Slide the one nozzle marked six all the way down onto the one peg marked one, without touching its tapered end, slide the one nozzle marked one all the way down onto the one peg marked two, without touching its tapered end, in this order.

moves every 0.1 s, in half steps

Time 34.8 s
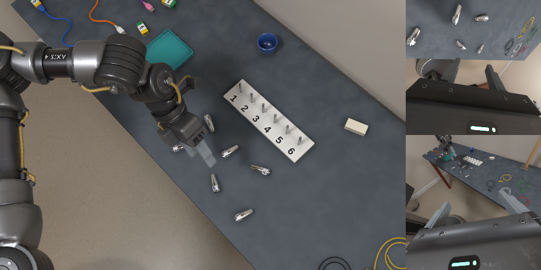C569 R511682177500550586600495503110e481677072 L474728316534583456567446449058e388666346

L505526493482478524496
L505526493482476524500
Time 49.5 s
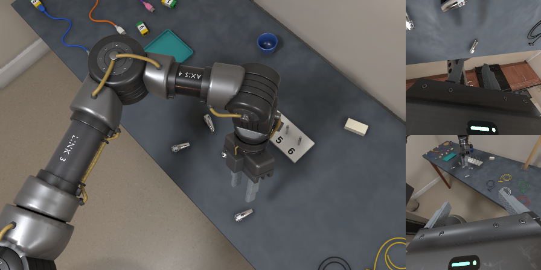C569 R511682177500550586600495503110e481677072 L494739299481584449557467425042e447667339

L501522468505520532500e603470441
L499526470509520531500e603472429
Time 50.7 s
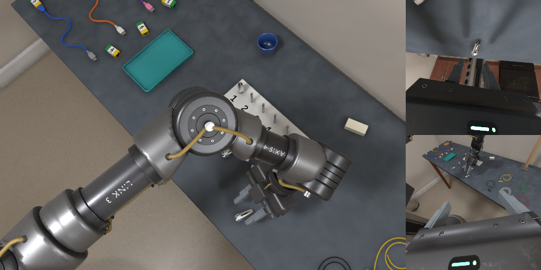C569 R511682177500550586600495503110e481677072 L494749291443577471545500411042e481661312

L496512498e500500500
L492518497e500500498
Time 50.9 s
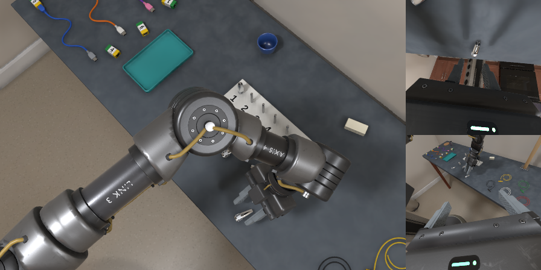C569 R511682177500550586600495503110e481677072 L493750291443577471545500411042e481661312

L491524495e498506504
L491526495e498512502
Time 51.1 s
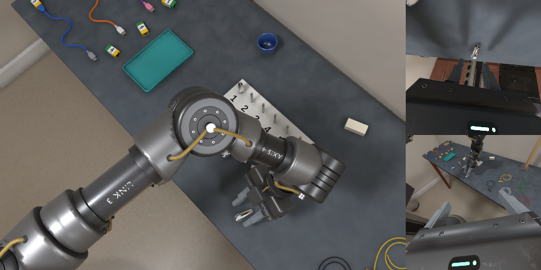C569 R511682177500550586600495503110e481677072 L492753291442577471545500411042e481662312

L492526497
L492524497
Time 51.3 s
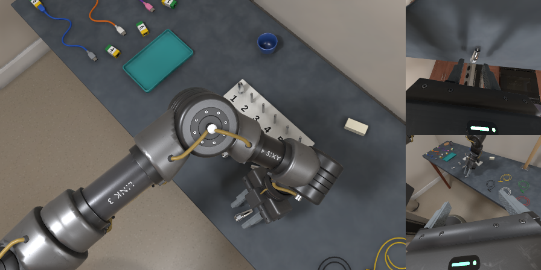C569 R511682177500550586600495503110e481677072 L492756290442577471545500411042e481663313

L494516497
L496510498
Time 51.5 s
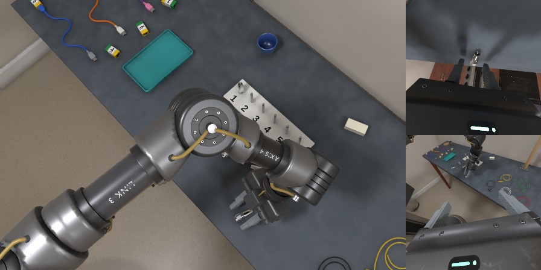C569 R511682177500550586600495503110e481677072 L491758290442577471545500411042e481665313

L498506500
L500504500
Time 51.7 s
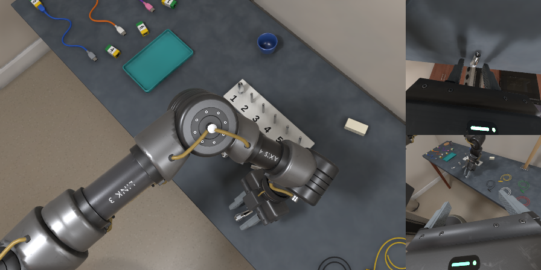C569 R511682177500550586600495503110e481677072 L490759290443577471545500411042e481665313

hold
hold
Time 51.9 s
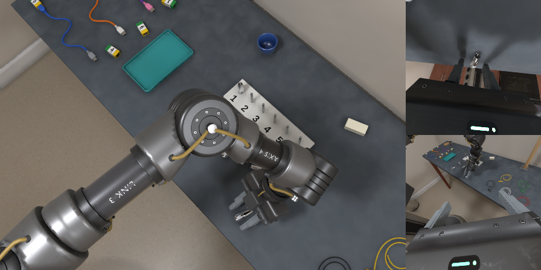C569 R511682177500550586600495503110e481677072 L491759290443577471545500411042e481665313

L500498500498500500494
hold
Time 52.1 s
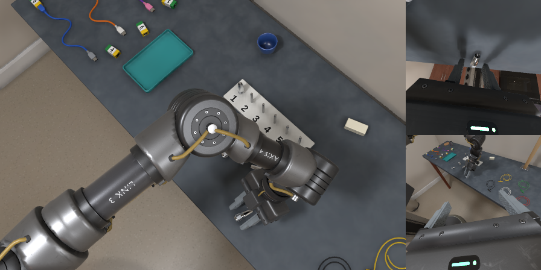C569 R511682177500550586600495503110e481677072 L491759290443576471545499411036e481665313

L500500500500500500494
L500500500500500500494
